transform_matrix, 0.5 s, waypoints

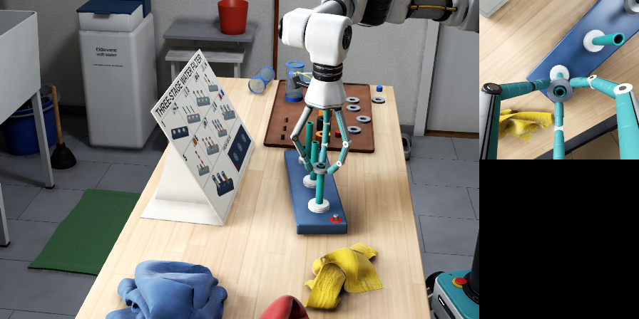R 616 179 956, 0 -1 -100, -99 -11 0, 37, tips 0 -23 199, 22 13 199, -22 13 199. Base. Camera 1021 1438 1642, -16 -88 -46, -98 18 0
matrix: 0.106 -0.994 0.004 0.616 -0.994 -0.106 -0.008 0.179 0.009 -0.004 -1.000 0.956; gripper: 0.037; thumb: 0.000 -0.023 0.199; index: 0.022 0.013 0.199; middle: -0.022 0.013 0.199
base: 0.000 0.000 0.000

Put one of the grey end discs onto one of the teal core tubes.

matrix: 0.098 -0.995 0.002 0.616 -0.995 -0.098 0.008 0.179 -0.008 -0.002 -1.000 0.890; gripper: 0.022; thumb: 0.000 -0.017 0.198; index: 0.014 0.008 0.197; middle: -0.014 0.008 0.197
base: 0.000 0.001 0.000
